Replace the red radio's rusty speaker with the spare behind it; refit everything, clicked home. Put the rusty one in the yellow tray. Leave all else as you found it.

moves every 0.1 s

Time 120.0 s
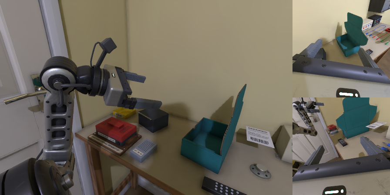C520 R595560272443509581582502558110e586597185 L505528342585529544534535412110e437580325 E550520

hold
E490507
E465523
E436543
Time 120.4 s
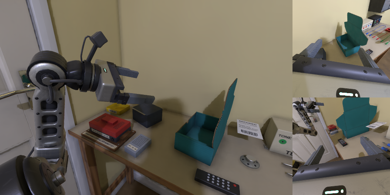C523 R591558279437509577577502564110e589596192 L496527342581529550540535415110e429579320 E546523

E416556
E417555
E441539
hold
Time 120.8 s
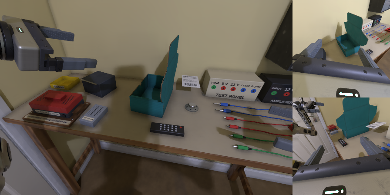C535 R570554306416509553553502584110e595591222 L460522336562529573565535432110e404574294 E527535

hold
hold
hold
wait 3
R500497500e500497500 L500497500e500497500
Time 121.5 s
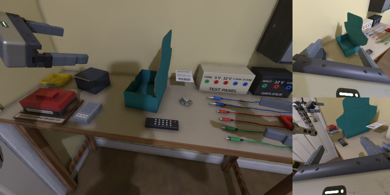C536 R568553308414509551551502586110e595590225 L457521335560529575566535434110e402574292 E526536

R500489500e500489500 L500489500e500489500
R500481500e500481500 L500481500e500481500
R500476500e501477501 L500476500e499475501
R500474500e502477502 L500474500e497473502
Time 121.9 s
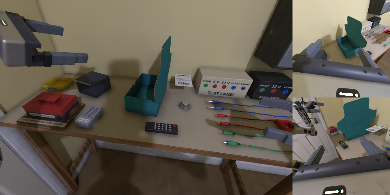C536 R568553308414509551551502586110e595590225 L457521335560529575566535434110e402573292 E526536

R500476500e501478501 L500476500e498476501
R500478500e500479500 L500478500e499478501
R500480500e500480500 L500480500e500480500
R500483500e499481499 L500483500e502484499
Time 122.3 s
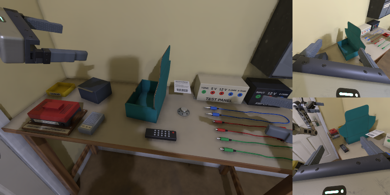C536 R568551308414509551551502586110e596590225 L457520335560529575566535434110e401572293 E526536

R500490500e497485497 L500490500e505491497
hold
L500500500
hold
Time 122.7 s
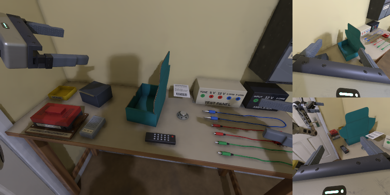C536 R568554308414509551551502586110e595590225 L457522335560529575566535434110e402574292 E526536

hold
hold
B502500505
B507500518
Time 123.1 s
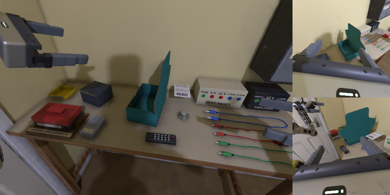C536 R568553308414509551551502586110e595590224 L457521335560529575566535434110e403574292 E526536

B514500536
R499500501 L499500501 B520501551
R499500501 B524501559
R499500501 L499500500 B524501559
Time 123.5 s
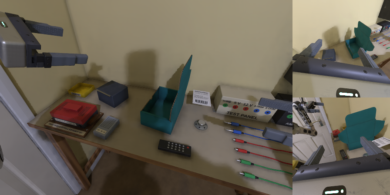C536 R568553308414509551551502586110e595590221 L457521335560529575566535434110e403574293 E526536

B521501553
B516501539
B508501521
R501500499 L501500500
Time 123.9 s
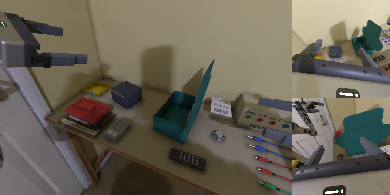C536 R568553308414509551551502586110e595590225 L457521335560529575566534433110e402574292 E526536

R501499498
L501500500
hold
hold
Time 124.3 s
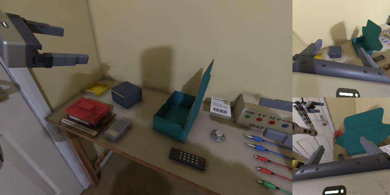C536 R568553308414509551551502586110e595590225 L457521335560529575566535434110e402574292 E526536

L499502501
L496511507497498501500
L492522514493496501478
L487533520488493502500
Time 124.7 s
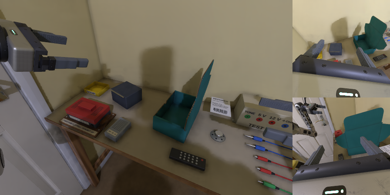C536 R568553308414509551551502586110e595590225 L455528340556535575569531434088e403577290 E526536

L484539524485491503500
L483540526484490503500
L484539525484490503500
L484537524484491503500
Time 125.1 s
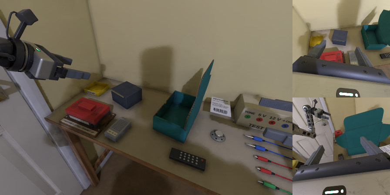C536 R568553308414509551551502586110e595590225 L448545351544555571577519438088e402579285 E526536

L484536523484491503500
L484536522485490503500
L484536522485490503500
L484537522484490503500
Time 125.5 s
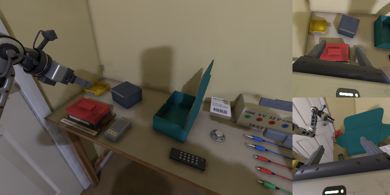C536 R568553308414509551551502586110e595590225 L441561360532572561584508447088e399576285 E526536

L485538521484490503500
L486541518485491503500
L488542515486492502500
L492534510490494502500e503500504
